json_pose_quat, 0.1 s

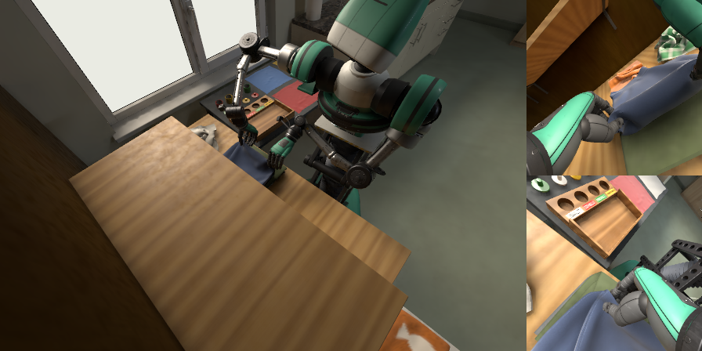R 298 -384 92, 34 -1 -94, -94 2 -34, 1, tips 21 33 123, 21 51 126, 4 47 126, -12 47 122, -27 49 109. L 316 -186 93, 34 -2 -94, -94 6 -35, 0, tips 26 -49 120, 19 -65 126, 2 -47 124, -12 -49 122, -27 -51 110. Base. Camera 824 254 949, -41 -41 -81, -65 76 -6
{"right": {"position": [0.298, -0.384, 0.092], "rotation": [0.120, -0.689, 0.704, -0.123], "gripper": 0.001, "thumb": [0.021, 0.033, 0.123], "index": [0.021, 0.051, 0.126], "middle": [0.004, 0.047, 0.126], "ring": [-0.012, 0.047, 0.122], "little": [-0.027, 0.049, 0.109]}, "left": {"position": [0.316, -0.186, 0.093], "rotation": [0.121, -0.673, 0.719, -0.127], "gripper": 0.000, "thumb": [0.026, -0.049, 0.120], "index": [0.019, -0.065, 0.126], "middle": [0.002, -0.047, 0.124], "ring": [-0.012, -0.049, 0.122], "little": [-0.027, -0.051, 0.110]}, "base": [0.000, 0.000, 0.000]}

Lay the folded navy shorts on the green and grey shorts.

{"right": {"position": [0.297, -0.384, 0.091], "rotation": [0.117, -0.689, 0.705, -0.122], "gripper": 0.000, "thumb": [0.021, 0.074, 0.100], "index": [0.018, 0.023, 0.111], "middle": [0.005, 0.034, 0.118], "ring": [-0.012, 0.048, 0.122], "little": [-0.027, 0.050, 0.109]}, "left": {"position": [0.315, -0.185, 0.092], "rotation": [0.121, -0.673, 0.718, -0.127], "thumb": [0.022, -0.080, 0.099], "index": [0.020, -0.035, 0.114], "middle": [0.005, -0.039, 0.118], "ring": [-0.012, -0.048, 0.122], "little": [-0.027, -0.052, 0.110]}}
